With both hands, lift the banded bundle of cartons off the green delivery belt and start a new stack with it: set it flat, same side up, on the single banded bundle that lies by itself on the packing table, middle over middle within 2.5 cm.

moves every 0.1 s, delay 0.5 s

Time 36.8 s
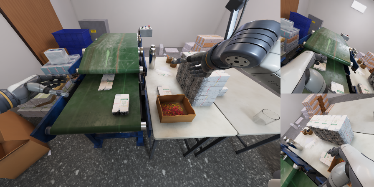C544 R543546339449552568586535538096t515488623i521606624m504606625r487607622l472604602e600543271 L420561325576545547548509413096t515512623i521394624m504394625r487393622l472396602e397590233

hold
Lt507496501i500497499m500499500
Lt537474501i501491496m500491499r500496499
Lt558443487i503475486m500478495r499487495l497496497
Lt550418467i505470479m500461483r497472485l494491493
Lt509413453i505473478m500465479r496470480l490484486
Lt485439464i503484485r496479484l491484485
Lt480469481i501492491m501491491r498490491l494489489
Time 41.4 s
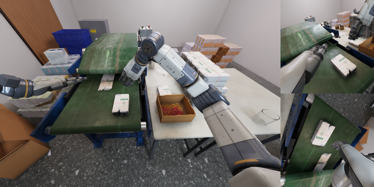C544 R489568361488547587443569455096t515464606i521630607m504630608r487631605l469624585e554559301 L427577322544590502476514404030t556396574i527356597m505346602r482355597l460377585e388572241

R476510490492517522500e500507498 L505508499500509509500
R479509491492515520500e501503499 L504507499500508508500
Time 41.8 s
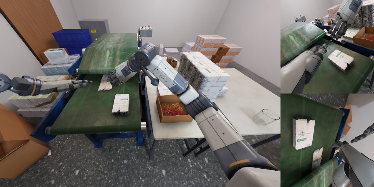C544 R479573358495555583414540468096t515464606i521630607m504630608r487631605l469624585e549567300 L428581321531595497462509408030t556396574i527356597m505346602r482355597l460377585e387570245

hold
R499500499
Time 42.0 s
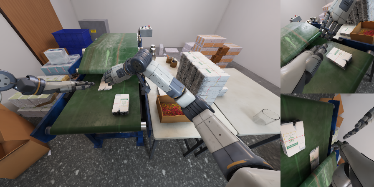C544 R473575356498559581405525479096t515464606i521630607m504630608r487631605l469624585e548569299 L429582321524597494455506411030t556396574i527356597m505346602r482355597l460377585e388570247

R500500500
hold
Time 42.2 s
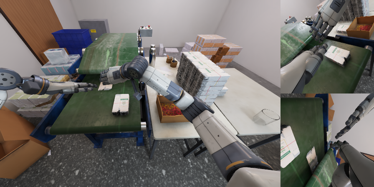C544 R469577354498563577401509490096t515464606i521630607m504630608r487631605l469624585e548570299 L430584321517598493449503414030t556396574i527356597m505346602r482355597l460377585e388570249

R500502500 L500502500
R500506500e501506500 L500506500e500507501
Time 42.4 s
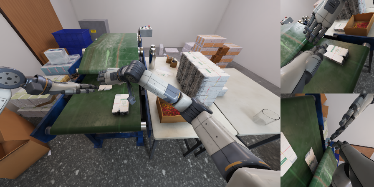C544 R466578353498566575400501496096t515464606i521630607m504630608r487631605l469624585e547572298 L430585320513599492447500415030t556396574i527356597m505346602r482355597l460377585e389570250

R500512500e501513500 L500512500e500514501
R500518500e501519500 L500518500e500519501
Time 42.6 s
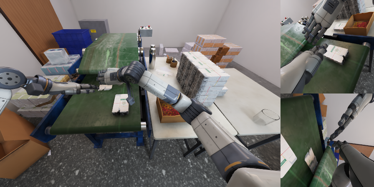C544 R466578352498566575400500497096t515464606i521630607m504630608r487631605l469624585e547572298 L430585321513599492446501416030t556396574i527356597m505346602r482355597l460377585e389570250

R500523500e501522499 L500523500e500522500
R500528500e501525498 L500528500e500523498
